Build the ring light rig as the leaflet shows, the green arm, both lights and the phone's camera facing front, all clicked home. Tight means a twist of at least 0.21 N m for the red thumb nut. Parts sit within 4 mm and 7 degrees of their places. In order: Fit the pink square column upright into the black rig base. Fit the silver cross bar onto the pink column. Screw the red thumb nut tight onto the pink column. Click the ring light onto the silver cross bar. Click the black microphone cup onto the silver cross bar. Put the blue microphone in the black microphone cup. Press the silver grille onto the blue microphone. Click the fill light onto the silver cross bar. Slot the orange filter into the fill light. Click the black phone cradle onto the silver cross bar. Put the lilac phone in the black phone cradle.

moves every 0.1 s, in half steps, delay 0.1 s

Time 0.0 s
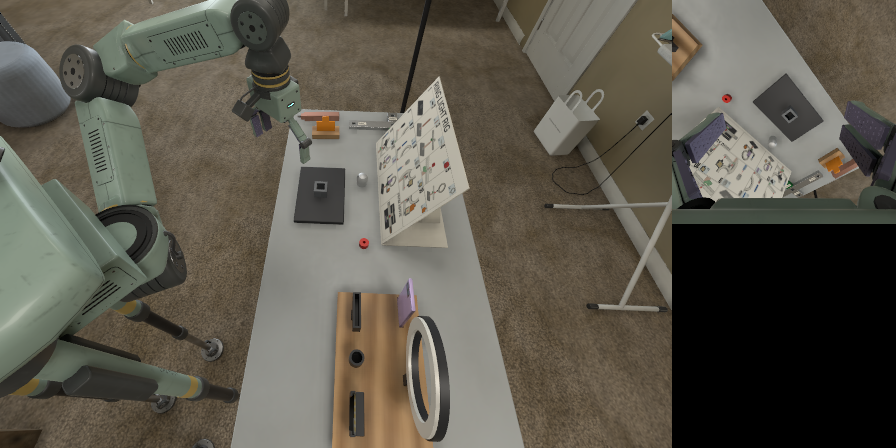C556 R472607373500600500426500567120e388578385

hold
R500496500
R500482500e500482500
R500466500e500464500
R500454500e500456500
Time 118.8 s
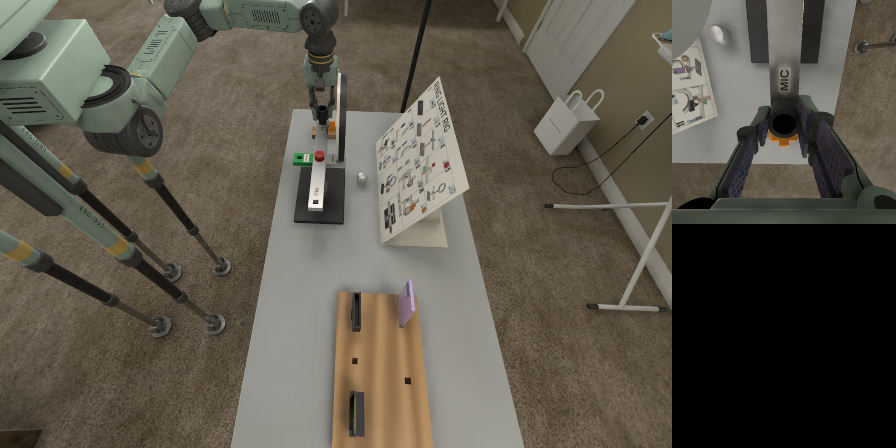C556 R491633437500600500400500504030e407585468

R500500500
R500500500
hold
hold
R500500500500500500517
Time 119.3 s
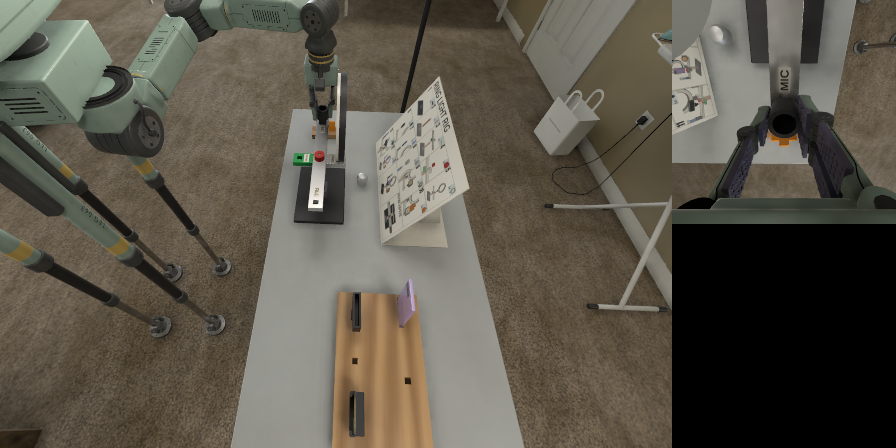C556 R491632437500600500400500504030e407585468

hold
hold
hold
hold
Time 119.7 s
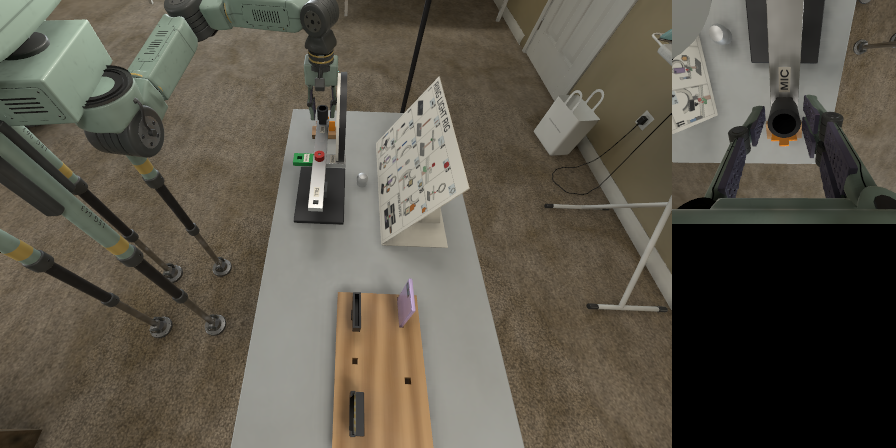C556 R491632437500600500400500504046e407585468

hold
R500492500
R500476500
R501462503
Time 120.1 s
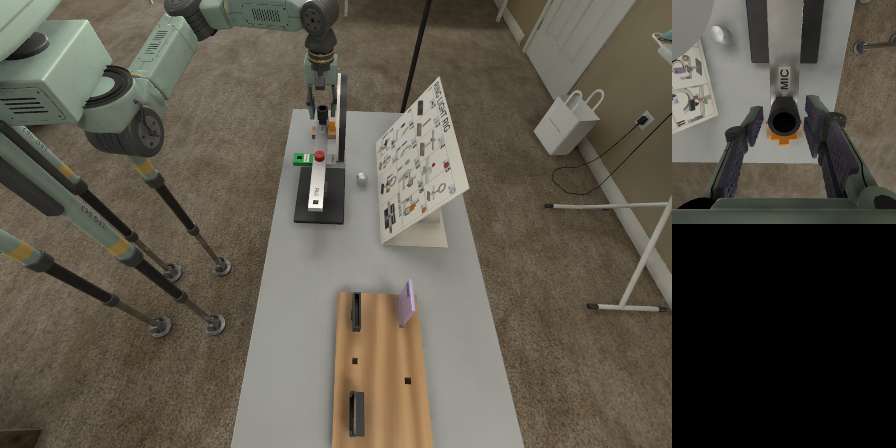C556 R491631437500600500400500504047e407584468

R499456506499502502500
R498474528499508502497
R494510557497516501500
R495536569497518501500
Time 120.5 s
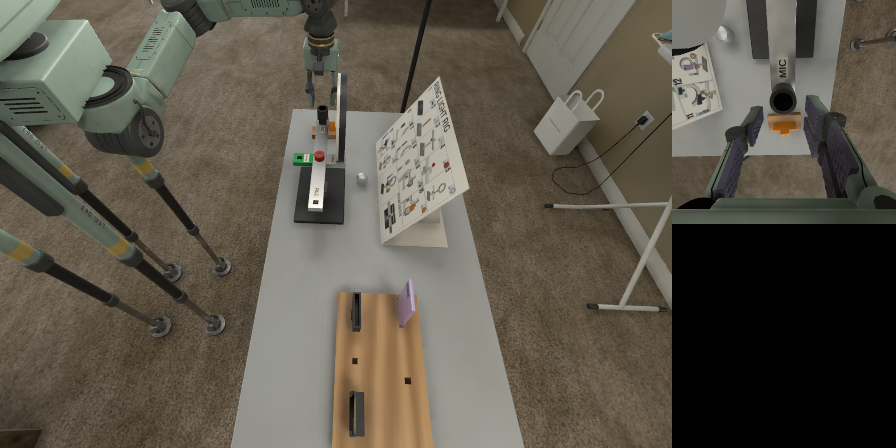C556 R491624442500600500400500508045e407581467

R494536557500514500500
R497524534500510500500
R498510513
hold
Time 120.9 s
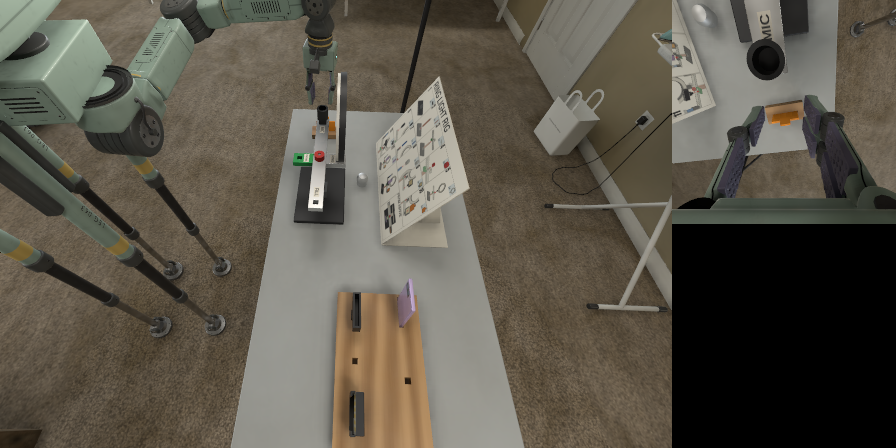C556 R490631452499600498402499518044e403587469

R500500500
hold
B501501500
B503503500
B505507500
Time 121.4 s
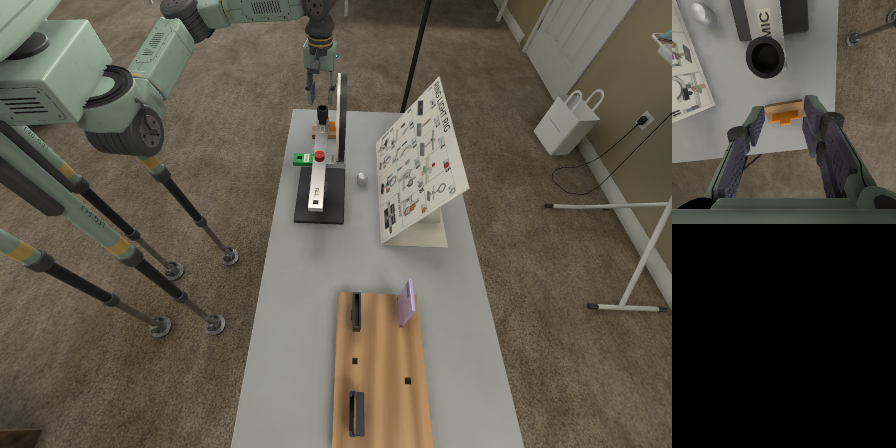C556 R490631452499600498402499518044e403587470

B508512500
B511516500
B513520500
B515523500
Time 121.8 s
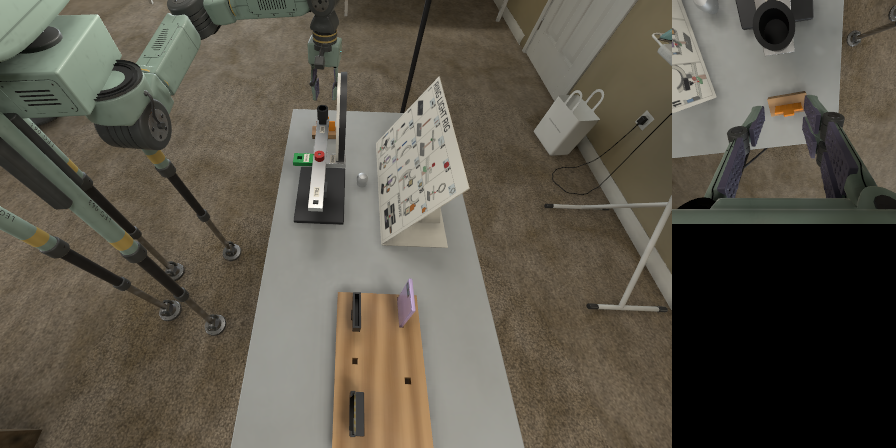C556 R494631460499600499402499518044e407587477

B517526500
B519529500
B521532500
B523535500
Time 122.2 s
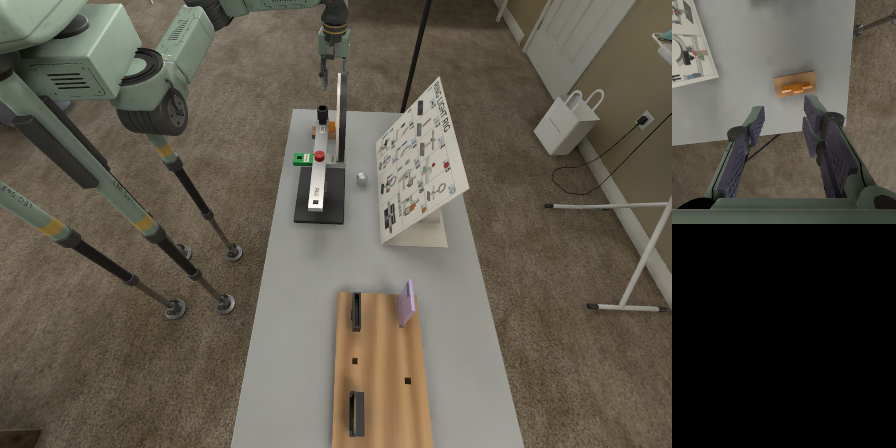C556 R500631471499600498402499518044e412587487

B525537500
B526539500
R500500500 B527541500
B528542500
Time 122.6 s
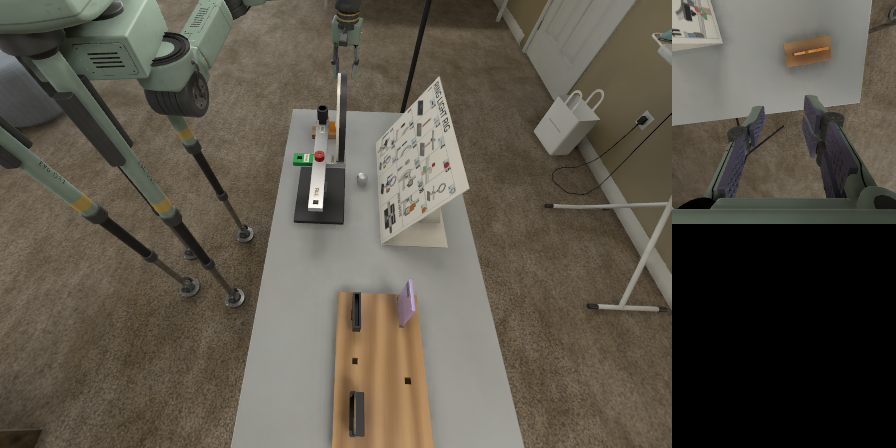C556 R509631489499600499402499518044e421587504

B529543500
B529543500
B528542500
B529543500
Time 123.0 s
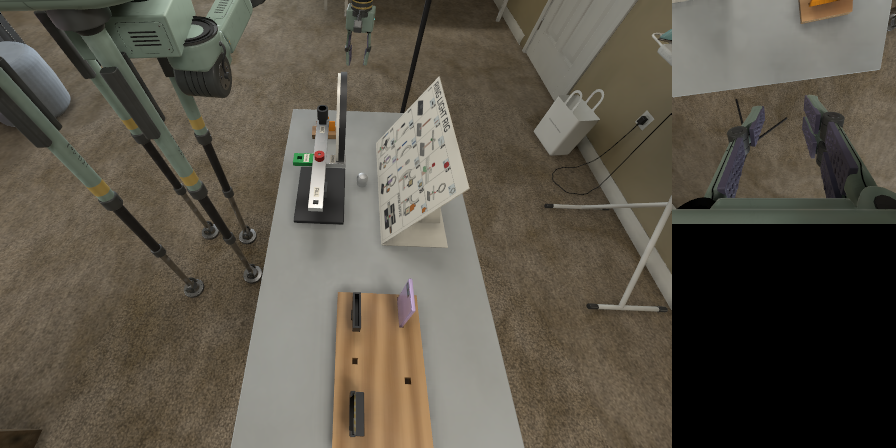C556 R520631509499600498402499518044e432587524

B528542500
B527542500
B526540500
B526539500
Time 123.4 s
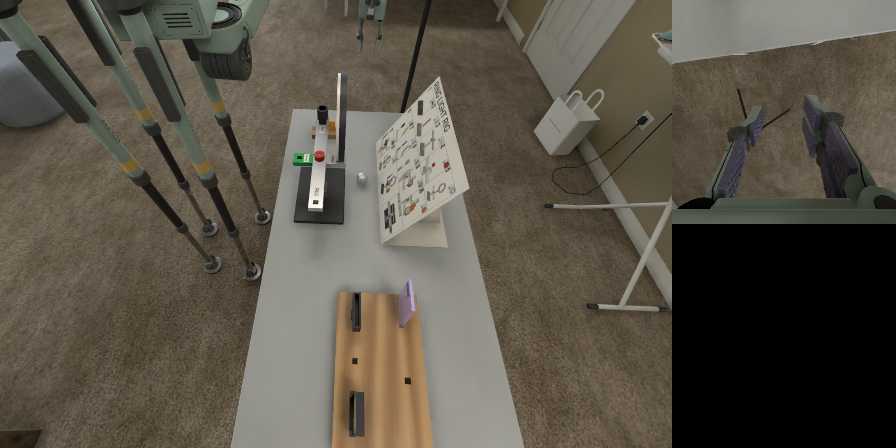C556 R532631531499600498402499518044e445587549

B524536500
B522533500
B521532500
B520529500
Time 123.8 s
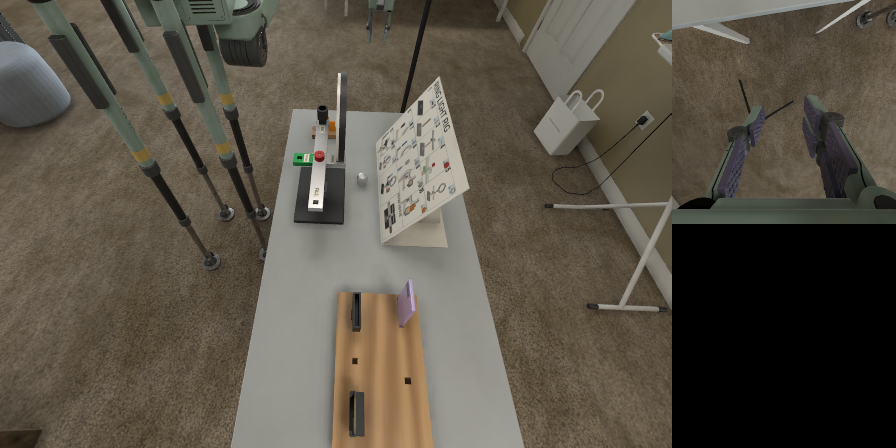C556 R541631547499600498402499518044e454587565

B517526500
B515522500
B512518500
B510515500
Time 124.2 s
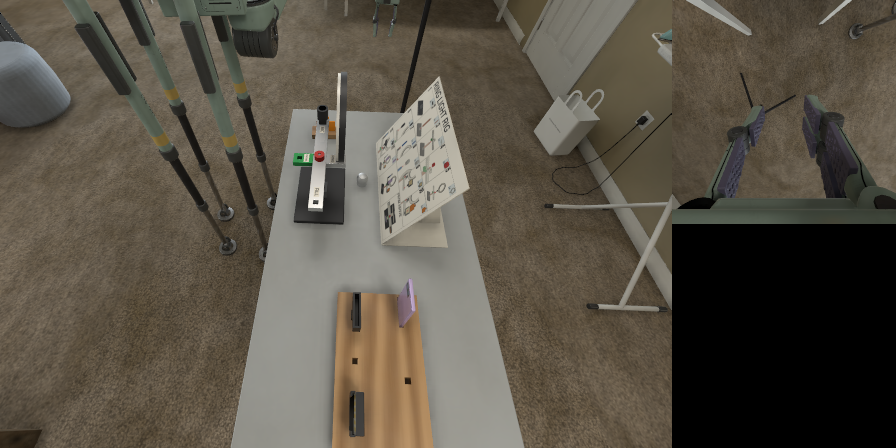C556 R546631558499600498402499518044e460587575

B507511500
B504506500
B502502500
hold
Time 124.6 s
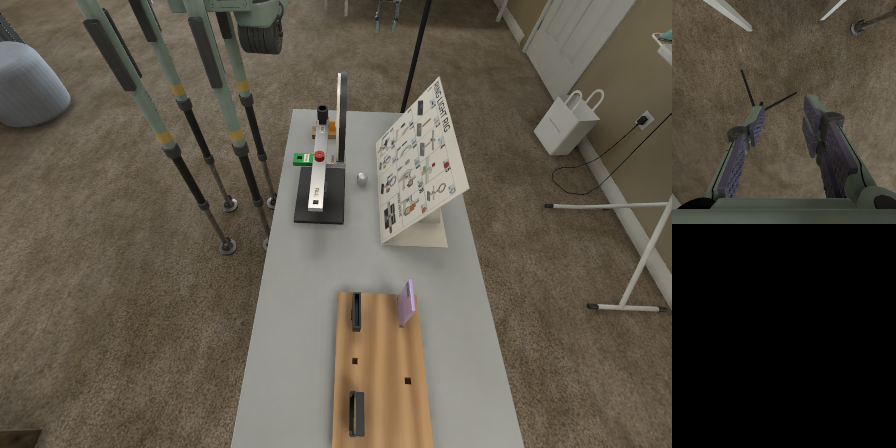C556 R548631562499600498402499518044e461587579

hold
hold
R508500484
R521502461
R540504433
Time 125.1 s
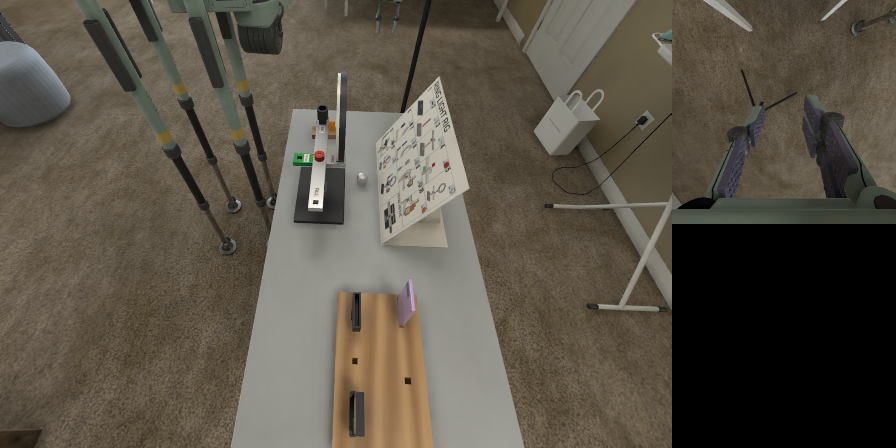C556 R550631559499600498402499517044e464587578

R555506407
R563506390500502500500
R564506387
R564506387501500498500
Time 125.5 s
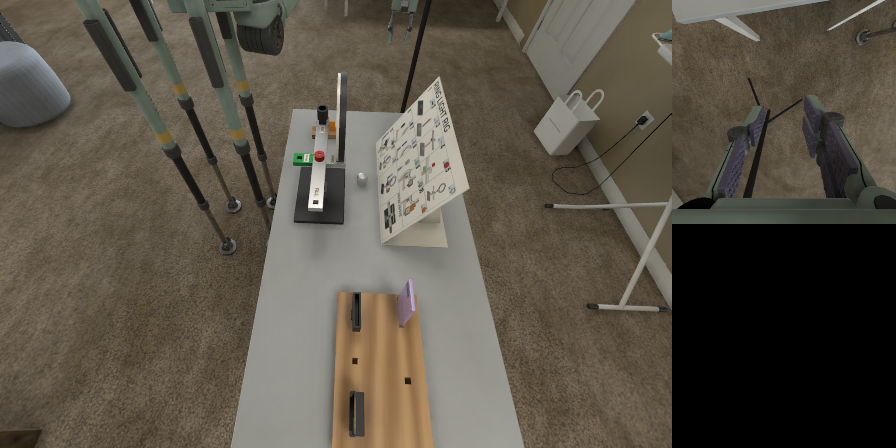C556 R560632541499600498402499518044e478586574

R564506382
R563506384
R564506389501502498500
R564504387
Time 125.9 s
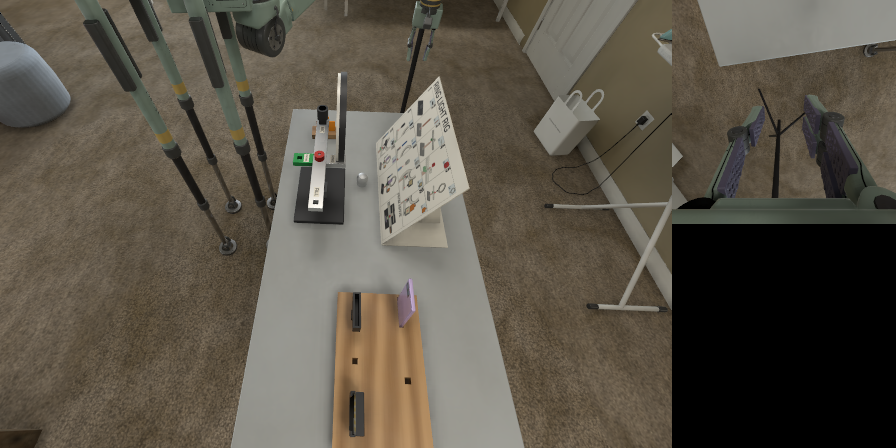C556 R575633516499600499402499518044e498584562

R564506387
R565506385
R565506385
R562506388499502497500
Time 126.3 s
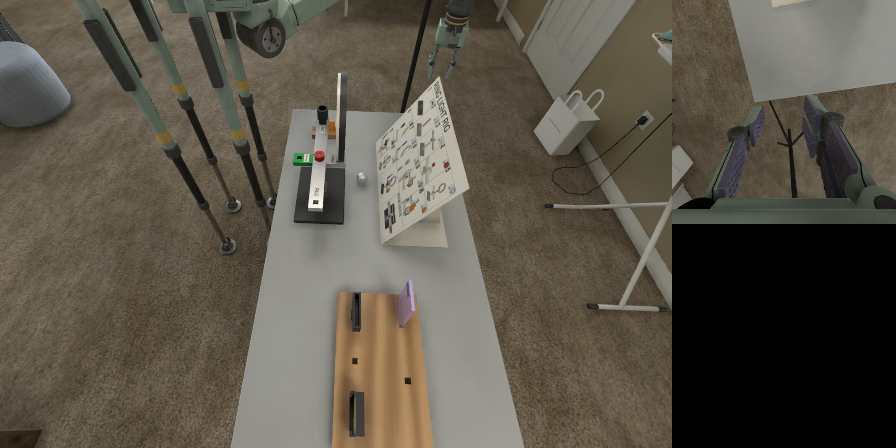C556 R589635491499600500402499519044e517584542

R559506384
R548504383
R530502383
R510500385501502498500
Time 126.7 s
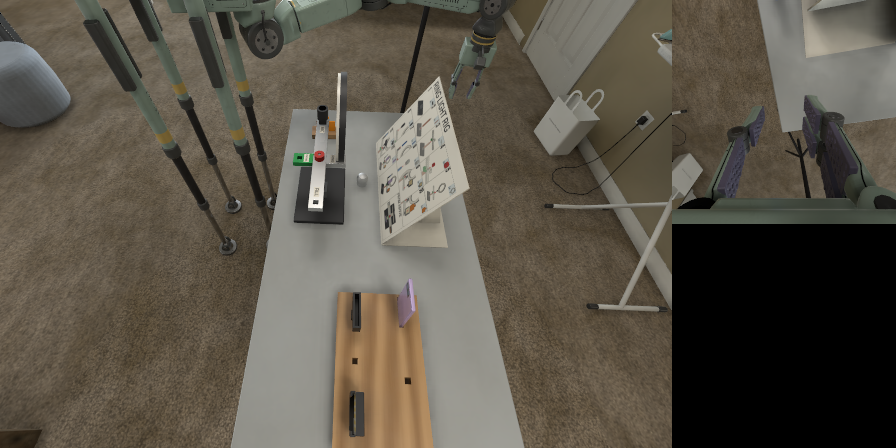C556 R602636462499600500402499520044e531586511

R493498383
R477496384
R466494392
R469494422
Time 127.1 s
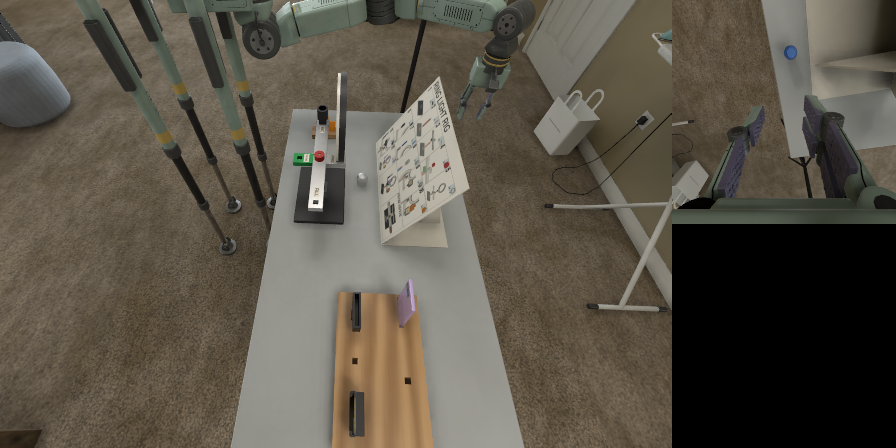C556 R600635436499600500402499521044e533586494

R478496449
R490498475
R498500495
hold
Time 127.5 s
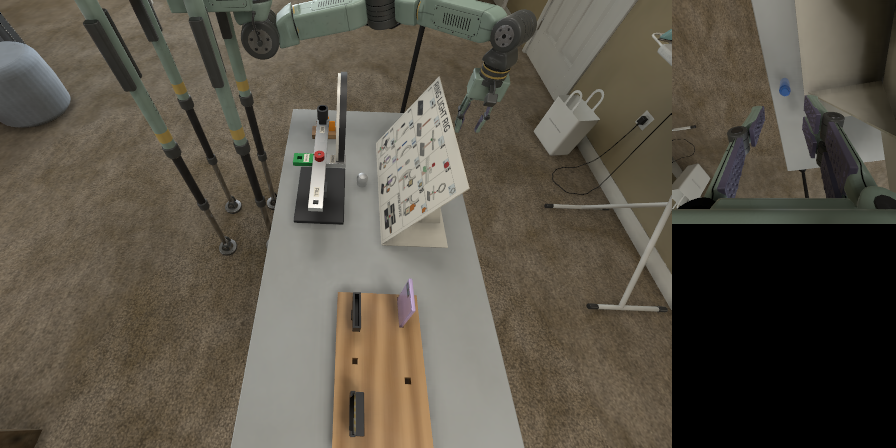C556 R596634427500600500402500521044e533586490

hold
hold
Re496482500
Re490464497
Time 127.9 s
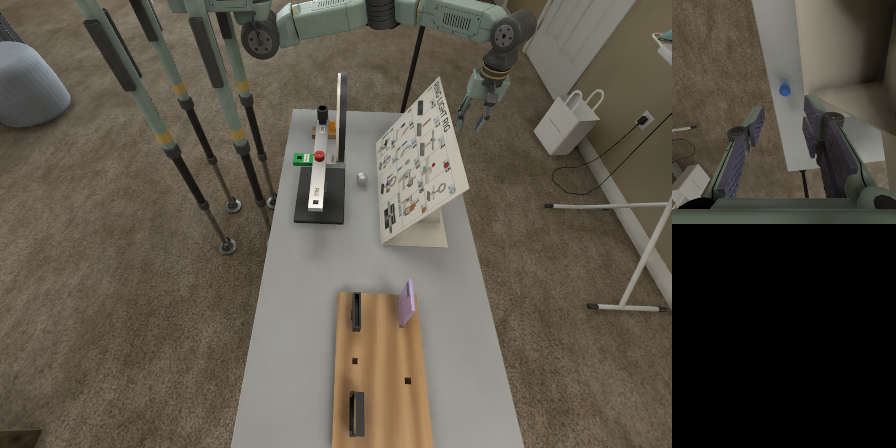C556 R596635427500600500402500521044e532584490

Re487458494
Re487460491
Re486460488
Re486462487
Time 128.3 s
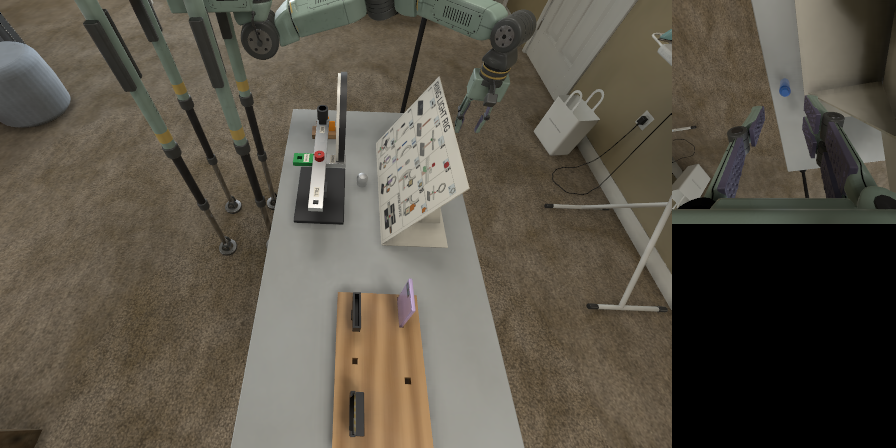C556 R596635427500600500402500521044e529575488

Re486464484
Re483464480
R500500500e484468479
Re487478485
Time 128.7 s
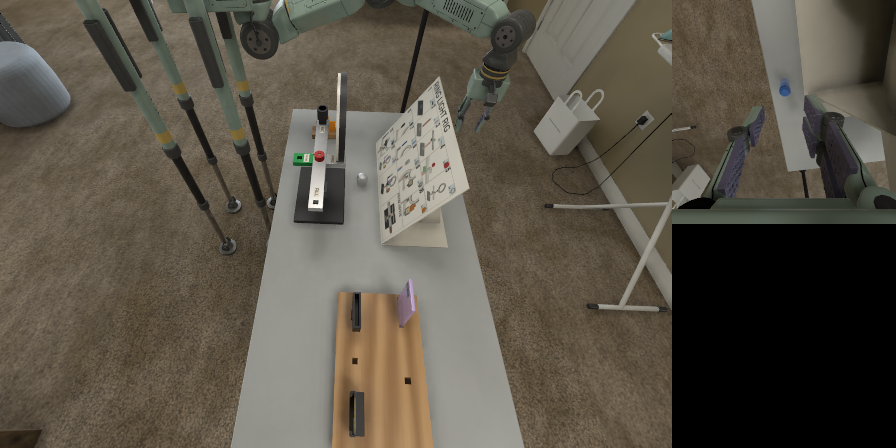C556 R596635427500600500402500521044e526568484

hold
hold
R500516500
R500536500e514524513
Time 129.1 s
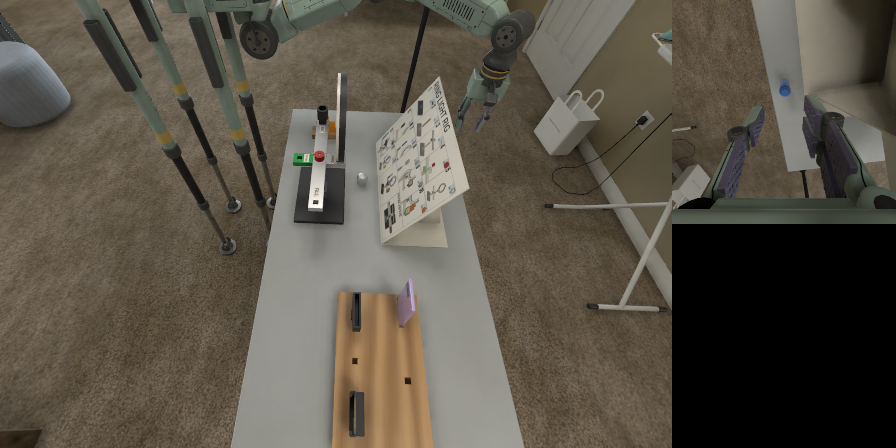C556 R596634427500600500402500521044e525566483

R500564500e522546524
R502582501e525558526
R502570501501502498500e518546518
R501544498
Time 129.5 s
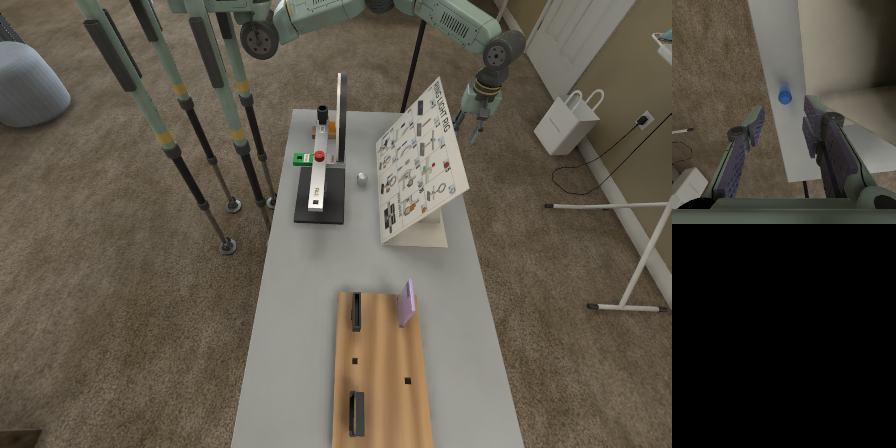C556 R596647427499600500402499521044e529575487

R498520499
R500506500
hold
hold
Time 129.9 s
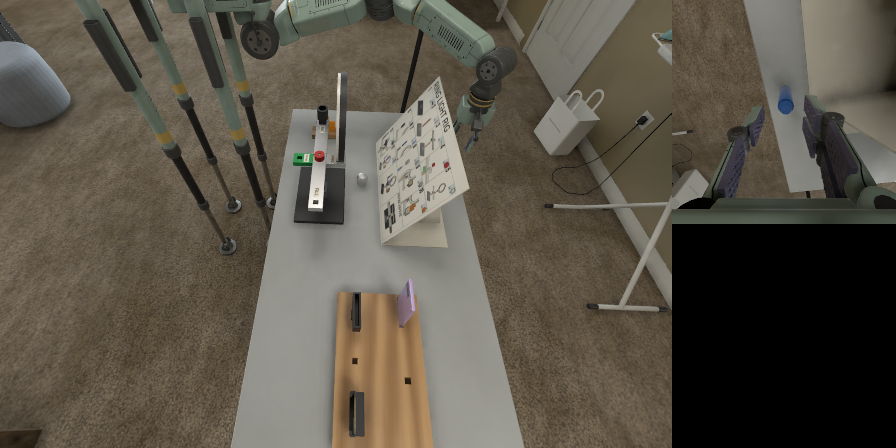C556 R596653427500600500402500522044e531579488

R499514502
R499530502
R499544502499498502500
R497552501
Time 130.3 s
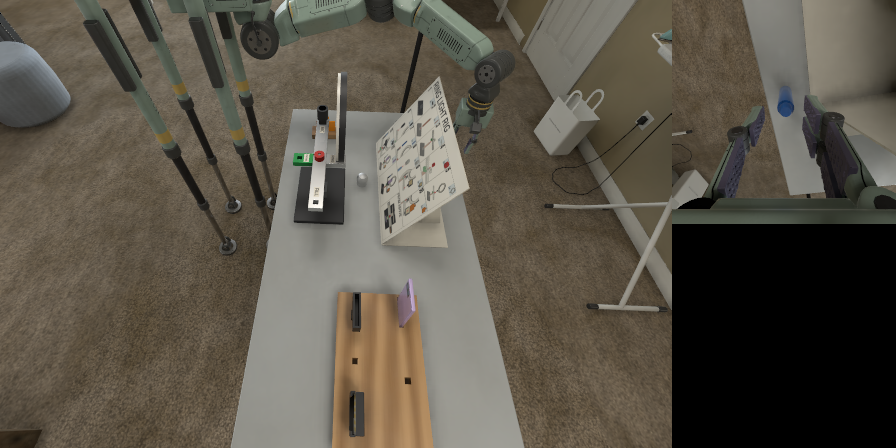C556 R596658427500600500402500521044e531581488

R498548504
R498538504
R499518502
hold
